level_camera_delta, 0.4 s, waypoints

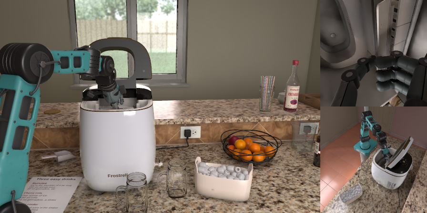R -168 293 1087, 17 84 52, -9 -51 86, 0, tips 0 0 122, 19 9 91, 0 10 91, -19 9 91. Camera 600, 0 25 97, 100 0 0

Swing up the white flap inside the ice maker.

R498495518527502501500t500500499i500500501m500500500r500500501
